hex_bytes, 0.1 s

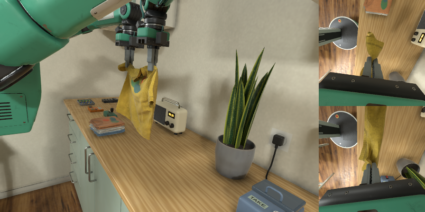R -23 35 664, 0 100 0, 67 0 74, 2. L -127 40 827, -1 100 0, 84 1 55, 5. Camera 436, 2 25 97, 100 -8 0

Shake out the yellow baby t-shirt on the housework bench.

800800800800800800FFF800800800800800800FC2
